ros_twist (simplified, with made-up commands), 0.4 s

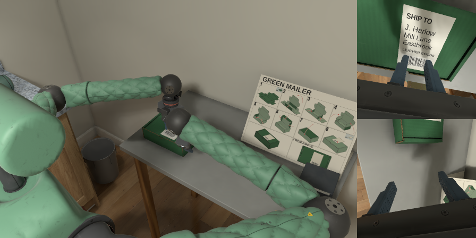R 677 33 161, 52 15 -84, 82 20 54, 80. L 743 207 88, -14 0 -99, 2 -100 0, 31. Base. Camera -44 -540 1007, 58 52 -63, 62 -78 -7

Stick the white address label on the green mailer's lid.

right_twist: {linear: {x: -0.002, y: 0.000, z: 0.001}, angular: {x: 0.00, y: 0.00, z: 0.00}}
right_gripper: {position: 0.080}
left_twist: {linear: {x: -0.014, y: -0.001, z: -0.043}, angular: {x: 0.00, y: 0.00, z: 0.00}}
left_gripper: {position: 0.031}
cmd_vel: {linear: {x: 0.000, y: 0.000}, angular: {z: 0.000}}
